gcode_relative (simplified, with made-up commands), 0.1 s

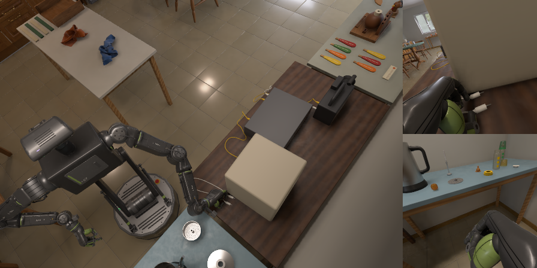R 261 -216 39, 34 57 -75, 85 -52 -1, 0, tips 21 44 80, 17 48 124, 6 44 75, -10 41 66, -22 39 60. L 527 464 21, 31 33 -89, 43 -88 -18, 11, tips 17 -28 106, 17 -66 108, 7 -43 74, -10 -40 66, -21 -39 60. Base. Camera 870 298 1501, -46 19 -87, 59 80 -14

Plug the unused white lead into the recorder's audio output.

T2 G91 G1 X1.4 Y0.5 Z-1.1
